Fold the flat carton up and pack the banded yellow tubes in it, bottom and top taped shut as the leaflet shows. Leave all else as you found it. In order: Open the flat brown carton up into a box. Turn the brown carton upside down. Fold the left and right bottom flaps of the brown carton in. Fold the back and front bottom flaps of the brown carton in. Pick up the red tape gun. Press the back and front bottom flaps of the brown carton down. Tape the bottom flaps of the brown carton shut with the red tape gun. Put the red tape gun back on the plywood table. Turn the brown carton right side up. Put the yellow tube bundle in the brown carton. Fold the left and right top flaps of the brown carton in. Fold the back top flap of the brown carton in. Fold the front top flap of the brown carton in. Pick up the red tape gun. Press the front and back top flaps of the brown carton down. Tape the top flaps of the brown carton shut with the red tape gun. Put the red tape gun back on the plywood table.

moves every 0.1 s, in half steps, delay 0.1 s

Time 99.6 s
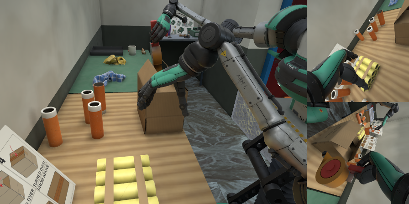C528 R504556532443582502511510401016t512532623i516563624m503563625r487559622l473558609e590539511 L509569371500600500592500462096t515510624i521399626m504397625r487396622l472398604e570565300

hold
hold
Rt503540479i494481492m500488495l500499500
hold
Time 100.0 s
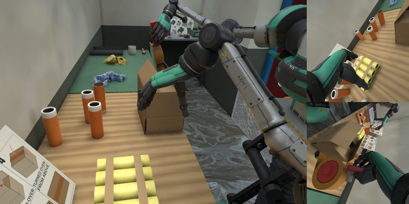C528 R504556531442582502511510401016t514531624i528560624m504564625r488559622l473560609e590538511 L509569370500600500592500462096t515510624i521399626m504397625r487396622l472398604e570565300

hold
Rt505540479i496479491l501500500 L504496522
R502496496 L509492550
R500496496 L514488582500502500500
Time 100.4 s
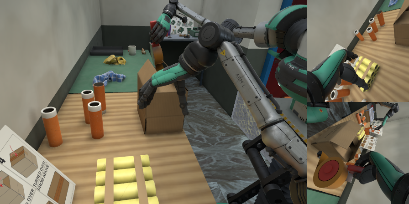C528 R504556531442582502511510401016t513532624i524562625m503564625r487559622l472559609e590538511 L509568373500600500592500462096t515510624i521399626m504397625r487396622l472398604e570565301

R500498498 L516486604
R500498498 L519484618
R500498496t506540479l502499500 L521484618
R502496494502498500500 L521484616500502500500
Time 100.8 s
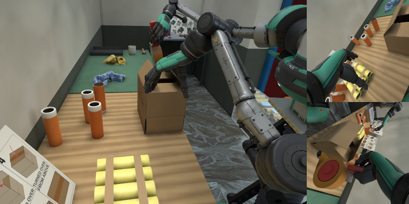C528 R503556531442582502510510401016t513532624i525561625m503564625r487559622l473559609e590539511 L512566395500600500592500461096t515510624i521399626m504397625r487396622l472398604e561564316

R502494494 L519484616l499499500e468476593
L517488616e468454581
R500496496t507540478i495478490l500500499 L513494618t500501500i500497499m500499500r500499500l500499499e468434569
L505506616500496502500e472430569
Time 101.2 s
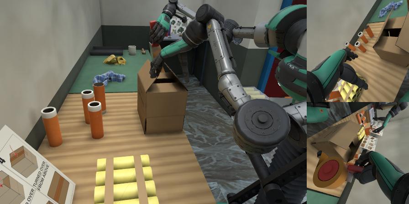C528 R503556530442582502511510401016t514532624i525562625m503564625r487558622l473559609e590539511 L516563419501600499592499460096t515510624i521399626m504397625r487396622l472398604e554558335

L497514616502492502500t500501500i500496499m500498500r500498500l500497499e486448582
L495518616502492500500e498456592
Rt504538480i501474489r501500500l499500500 L497516618502494500500t500501500e504444594
L497518616502492502500m500499500e512432594
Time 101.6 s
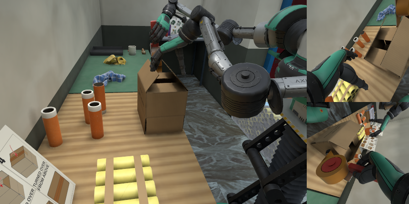C528 R503556530442582502511511401015t517534623i518565625m503563625r487558622l473559608e590539511 L516566444501600499594499465096t515511623i521395624m504395626r487394622l472397603e550546352

L497518612502492502500e524432595
Rt502537481r500498499 L496512592504494502500i500499500r500499500e528442583
L498510568504496500500e529464563
R502496498500500500500 L497504534e517482536
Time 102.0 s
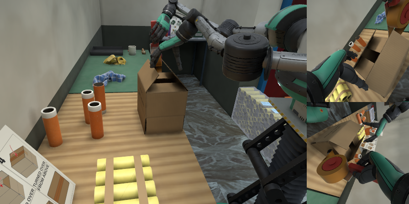C528 R503556530442582502511511401015t517534623i518565625m503562625r488558622l472559608e590539511 L515570465500600499595500469096t515512623i521394624m504394626r487393622l472396602e555533372

L498498510t500501500
hold
Rt500537481i502473489
hold
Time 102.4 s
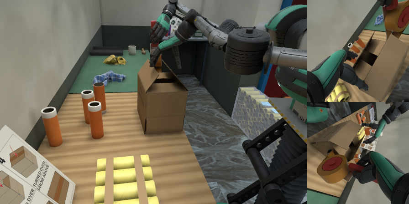C528 R503556530442582502511510401015t517534623i518565625m503562625r488558622l472559608e590539511 L515570468500600500595500470096t515512623i521395625m504394626r487393622l472396602e557530377

hold
hold
hold
hold
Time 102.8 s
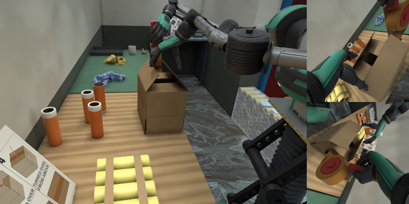C528 R503556530442582502511510401016t516533624i521564625m503562625r488558622l472559608e590539511 L515570468500600500595500470096t515512623i521395625m504394626r487393622l472396602e557530377

L502512496500498500500e498496498
L502528496t500497501i500502501m500503500r500504500l500502501e498498494
L500544496500502502500e496508492
L500552498500508500500t500493501i500503501m500502500r500502500l500501501
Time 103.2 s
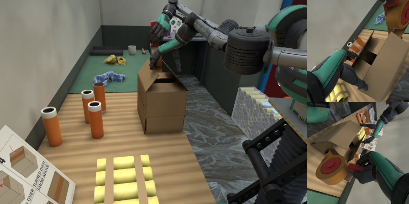C528 R503556530442582502511510401016t516533624i521564625m503562625r488558622l472559608e590539511 L515574468500600500595500470096t515511623i521396625m504395626r487395622l472397603e557530376

L502558498500512500500i501500500m500504500r500504500l500501501
Rt500538480m501490496r500497499 L502554498500514500500t500497501m500504500r500504500l500503502
L500550498500510500500t500501500m500504500r500504500
L500546500500506500500m500504500r500504500l500504502
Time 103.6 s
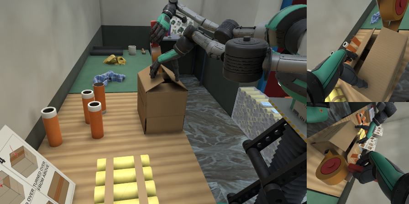C528 R503556530442582502511510401016t516533624i521564625m504563625r488558622l472559608e590539511 L515584468499600500593501462094t515507624i521396625m504400625r487400622l472399604e556535374

L500540498m500505500r500504500l500504502
Rm501489496r500499499 L500532498m500505500r500504500
L500522498t501482503i499507502m500505501r500502500
R500498500 Lt502463501i499517503m499509500
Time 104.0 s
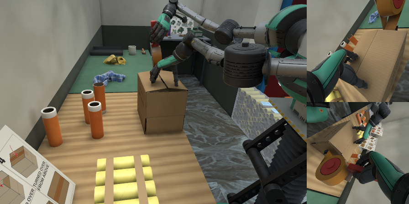C528 R503556530442582502511510401016t515533624i521564625m504563625r487558622l472559608e590539511 L515590468499600501592501461092t514507624i522398625m505403624r487404622l472404606e556538374

Rr501496499 Lt503448496i499525503m499513500
Lt503455494i499521502m500514500r500501500l500501500
Lt503470489i500523497m500510499
Lt501498498i500513497m500503500
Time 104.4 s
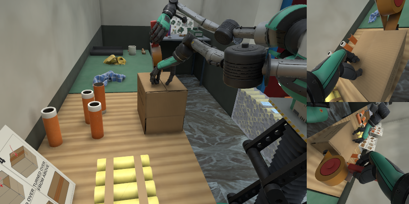C528 R503556530442582502511510401016t515533624i521564625m504563625r488558622l472559608e590539511 L515590468499600501592501461027t516458622i520417629m504416625r487405622l472405607e556538374

Rr500498499 L502506498498500498500t499515503i500504497m500498500r500501500
Lt498527507i500491500m500494501
R502498492500498504500 L500504498t498532506i500486500m500492501
R502502486498494508500 L500506498t499526503i500486500
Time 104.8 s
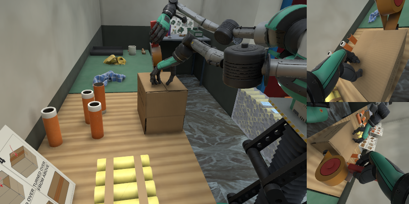C528 R503556530442582502511510401016t515533624i521564625m504563625r487559622l472559608e590539511 L515591468499600500592501461034t516469623i520424626m504415625r487406622l472405607e556538374

R502508478496490512500 L500508498t499520501i500489500m500495500
R499508472492488516500r501496499 L500510498500502500500t499514500i500492500
R499508474488490514500 Lt499511500
R500504482484496508500 L500510498t499510500m500498500
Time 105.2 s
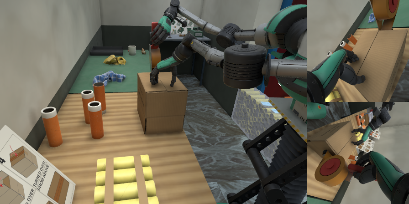C528 R503558525435576494517508402016t515533624i522564625m504563625r488559622l472559608e593544512 L515591468499600501592501460061t516487625i520412626m504410625r487406622l472405607e556539374

R500502490480500502500i498475489r500497499 Lt499510500i500497499m500498500
R500498494476502497500
R500498498474506495500t505539480i499478490l501499500 Lt499508500
R498496498474508497500 L502510498
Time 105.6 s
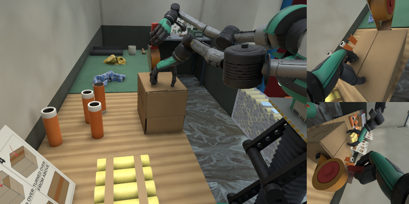C528 R503558523434573484517494402016t510531623i520560624m504563626r487561623l471561609e593546512 L514591468500600501592501460067t516491625i521408625m504410625r487406622l472405607e556539374

R500498498478508496500t510541480i499482492r501495498 Lt499507500m500497501
R500498496482508496500
R500494494t513543479i498487494m500491496
R500488492
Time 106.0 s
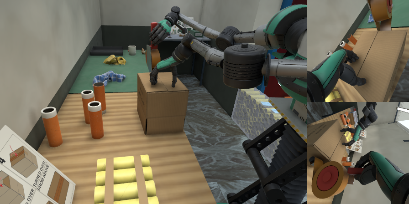C528 R503558523434572480511482402016t507528624i520556623m505561625r487560623l472563609e593547511 L514591468500600500592500460072t514496625i521408625m504410625r487406622l472405607e556539374

R500478490t515544479i500488495m500492497
R500472488498500500500
R500470488t516544479l500496499
R500470486498500498500
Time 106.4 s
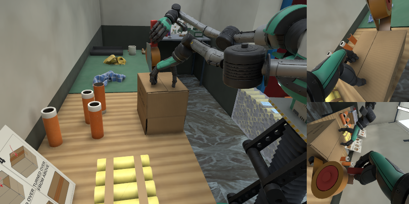C528 R502554522433572481510484402016t508528624i522556623m505562625r488560623l473563609e593546511 L514591468500600500592500460072t514496625i521408625m504410625r487406622l472405607e556539374

R500470486500500498500t516544478r500495498l499496499
R500472484500500498500
R502476478504500500500t517544477
R503480470508500500500
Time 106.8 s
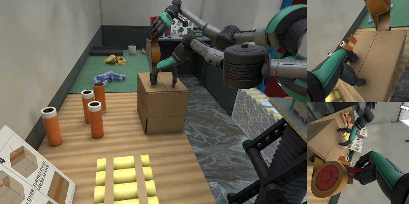C528 R502549520433573485510489401016t509528624i522556623m505562625r487559622l472563609e593545512 L514591467500600500592500460073t513497625i521408625m504410625r487406622l472405607e556539374

R505484464510498502500
R505488462510498502500t517544477i498487494r501496498
R503490460510500500500
R503490460512500500500t518545477
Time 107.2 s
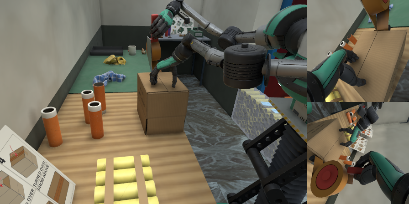C528 R503547514432573494511501401016t510528624i522557623m505562625r487559622l472562609e596547513 L514591467499600500592501460073t513497625i521408625m504411625r487406622l472405607e556539374

R507490456514498502500
R509492452516498502500t518545476r501495498l499496500e520502510
R511496448520498502500
R511498446524496501500
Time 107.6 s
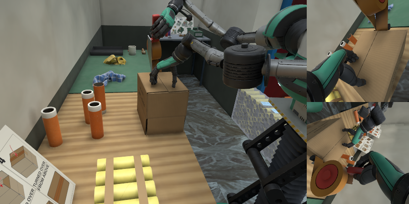C528 R504546507431572505511518402016t511528624i521557624m505562625r488559622l472562609e600548514 L514591467499600500592501460073t513497625i521408625m503411625r487406622l472405607e556539374

R511498444524496503500t518545476m499491496
R513500444524496503500 L502510500500502498500
R515506444524494503500
R517510446524492501500
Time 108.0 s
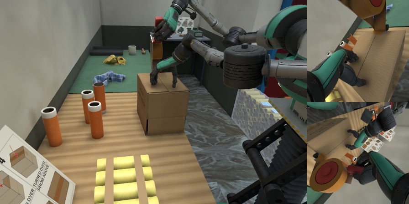C528 R506546497428567519512540409016t515530624i521560624m504562625r488559622l471560609e603547516 L514591467500600500591500459074t513498625i521408625m504410625r487406622l472405607e556539374

R519510446524492501500t513543477i498482493l500499500
R519510446522494504500
R515512446516496504500t510541478i499481492l501500500
R513512448510498502500
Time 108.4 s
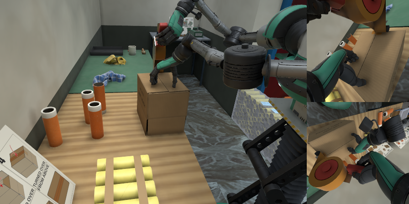C528 R510547487425559529515558420016t519531624i519562625m504563626r488559622l471560609e604547516 L515591467500600500591500459074t514498625i521408625m504409625r487406622l472405607e556539374

R511510458504498500500
R507510470502500500500t508540479l501498499
R502508484
hold
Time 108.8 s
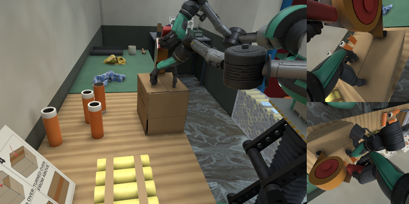C528 R512549479424556533514564424016t519532624i520562625m504562626r488558622l472559609e602548516 L515591467500600500591500459074t514497625i521408625m504409625r487406622l472405607e556539374

R498504500
Rt507540479m501490495l501498500
L500508500
R500504500496498498500t506540479 L504498488t501502500i500499501m500497501e492494482
R502504496494496500500 L507484474e483488464
R506502492494494502500 L511462452t501508500i500494500m500494500r500494500l500496498e473478445
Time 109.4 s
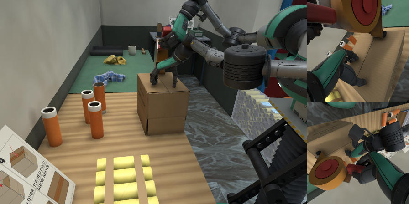C528 R512549478424556532515564424016t519532624i520562625m504562625r488558622l473559609e602548515 L515591467500600500591500459076t514498625i521407625m504407625r487406622l472405607e555538372

R508502488494492504500t506539480m500489495l501499499 L519446438500500500500t500504500i500497500m500497500r500497500l500498499
R508502484496492504500 L516436430506500506500t500507500i500493500m500494500r500493500l500495498
R508502484496494504500 L510434432512502512500m500496500r500496500
R504502486496496502500 L502436432516506520500
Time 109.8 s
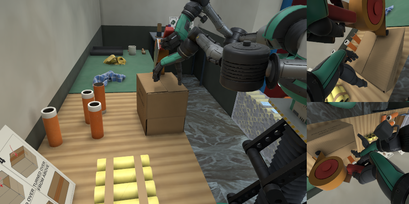C528 R513549476421554528517564425016t518532624i520562625m504563625r488559622l472559609e604548516 L518581455498600502591503459087t515504625i521402626m504402626r487402622l472402605e550534358

R502504486t505539480l502498499 L499436434523508525500
R500504486 L499434436525508527500
R502504484498500500500 L499436434527508527500
R502504482 L499436436527508527500e514494398
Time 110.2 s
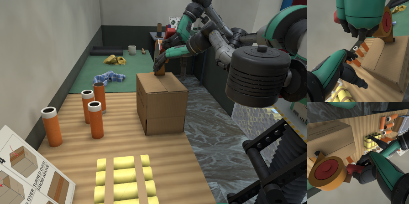C528 R514549473420553527517564425016t518532624i520562625m504563625r488559622l473560608e604548516 L518568442482597518587524457094t515508624i521398626m504399626r487398622l472399604e547533337

R502506480498498500500t504539480l502499500 L497436436525508525500t500498500m500502500r500501500l500501500
R503508472502498502500 L497426436516506520500t500497501i500499500m500501500r500502500l500501501
R507514462504498502500 L497418436510502510500t500486502i500505501m500503500r500504500l500502501
R509518452508500504500 L495406438504500504500t500498500i500502500m500503500l500499500e525458437
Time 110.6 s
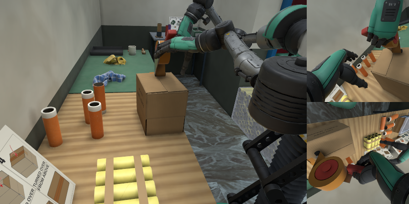C528 R515550469420552528517566427016t517532624i520562625m504563625r488559622l473561609e602549515 L517554429466588534579546459092t515506625i521398626m504400626r487399622l472400605e551531317

R509522446508500504500 L493404440t500500499m500504500r500504500l500501500
R511524440510498504500 L495414448t500503498m500503500l500502501
R513528434512498502500 L497434458t500499499i501498498m500504500r500504500l500504502
R512530428514498504500 L497460474t500499500i501500499m500501500r500501500
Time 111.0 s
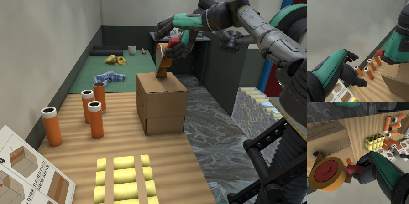C528 R517554458418547533515573433016t516531624i520561624m504563625r488559622l473561609e597551512 L516535417465586536578549460082t515502625i520405627m504404625r487404622l473403606e555523306

R512534422514498504500i500482493r500494497 L496484490t500487501i500501500m500504500r500502500l500502501
R514538422514498504500 Lt500498500i500497499m500501500
R516538422516498504500 Lt500498500i500502499m500504500r500504500l500504501
R516540422518498506500i500484494m501490496r501494498l501497499 Li500505499m500500499r500502500l500502501
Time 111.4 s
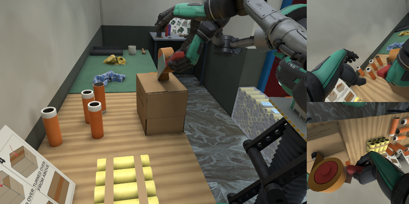C528 R520560443417540539513582444017t515530624i520560624m504562625r487559622l473562609e586555502 L515530414465586536578548460073t515494625i521404627m504407625r487406622l473405607e557521304

R516542422518498506500 Lt501488500i500503501m500504500r500502500
R514544424518498506500 L498500502t500501500i500500499m500502500l500502501
R512544428516498506500 L496502506t500500499i500503499m500504500r500504500l500503501
R513542436516498504500 L489504524i500501499m500502500r500503500
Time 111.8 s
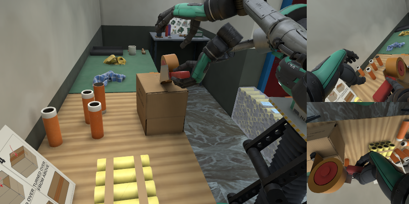C528 R523568427416529546509591460017t515530624i521560624m505563625r487559622l473562609e575559488 L515530414465586536578548460067t515490625i521407626m504410625r487409622l473408608e557521304

R511538446514498504500 L481506542t500499500i500505500m500502500r500503500l500502500
R509536454512498504500e475496459 L475506559t500492500i500506500m500503500e475494551
R507534458510498502500e469474465 L471506565t500498500i500502500m500502500l500501500e477492557
R507534458510498502500e465460463 L469506567t500498500i500502500r500501500
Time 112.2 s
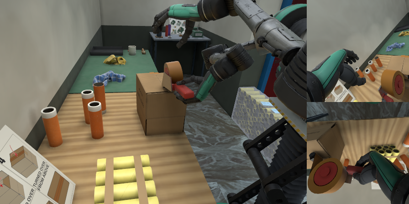C528 R526576416415518549506596474017t514530624i521559624m505563625r487559622l473563609e568560476 L512531422465587536578548460064t515492625i521413625m504413625r488412622l473411609e553521311

R507532458510498502500e469458461 L469504565t500503500r500501500
R507528464508496502500e477466465 L475504553t500502500r500501500
R503520474504496500500i499486495e485476474 L483502538
R502510486498498500500e494490490 L490500520
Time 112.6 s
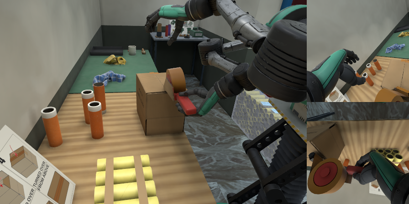C528 R527582408415510551503599486017t514529624i521559624m505563625r487559622l473563609e561552466 L506532434465587536578548460062t515491624i521414625m504414625r488413622l473412609e549520324

Re500498502
hold
L500500500
R500502500
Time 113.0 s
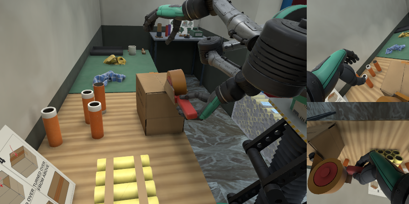C528 R528583406415508551503599488017t514529624i520559624m505563625r487559622l473563609e560550463 L505532437465587536578548460062t515492624i521414625m504414625r488414622l473412609e549520326

hold
hold
Rt509542479 L498500502
hold
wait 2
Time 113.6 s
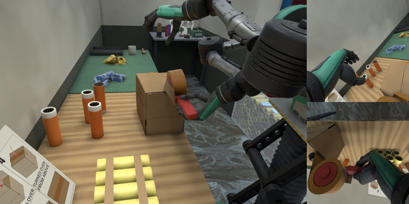C528 R528583406414509551503599488017t514529624i520559624m505563625r487559622l473563609e560550463 L505532437465586536578548460062t515492624i521414625m504414625r488414622l473412609e549520326

R502496506494496498500e500492518 L504498488
R508490512494494498500e499480526 L507494474
R514484520492490500500e499466538 L513490456
R519480528490490500500e503462548 L517488444
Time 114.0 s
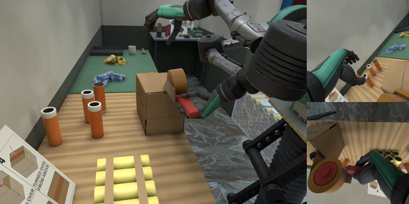C528 R529582407413509549503599488017t515530624i520560625m505563625r487559622l473563609e560549465 L506532434465586536578548460062t515492624i521414625m504414625r488414622l473412609e549520324

R517474538488488498500e507450562 L521490440
R511468546486488496500e516444574 L523494441
R507464554484490494500e526444585 L525498443
R501460558482492494500t507540480i500483493m499489495r501495498l501496499e540458595 L525498447
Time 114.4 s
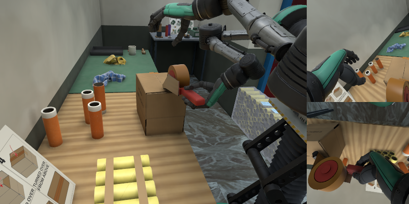C528 R532576415410513541505598482016t517531624i520561625m505563626r487559622l472561609e561539476 L510530421465586536578549460062t515492624i521414625m504414625r488414622l473412609e553521312

R495462560482492494500e552470597 L519500460
R489462560480496494500 L511500474
R483464562480498494500 L506502488
R479462562478498494500t504539480i498481492l501497499
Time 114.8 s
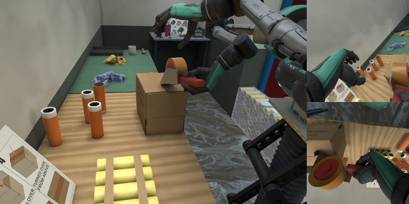C528 R531569427409521535510595470016t518532624i522562625m503563626r488559622l472560608e570532494 L513530413465586536578549460062t515492624i521414625m504414625r488414622l473412609e557521304

R477464563478500494500
R479466560480500494500
R483472550484500494500
R487480536488500496500t504538481
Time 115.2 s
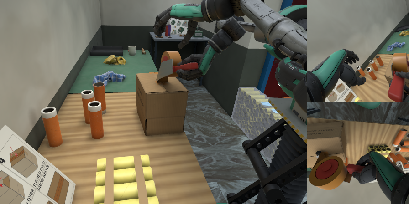C528 R527562439410529532514590458016t517532624i520563625m503563625r488558622l472559608e586529510 L513530413465586536578548460062t515492624i521414625m504414625r488414622l473412609e557521303

R492490518492500498500
R496496506
Rt503538481
hold
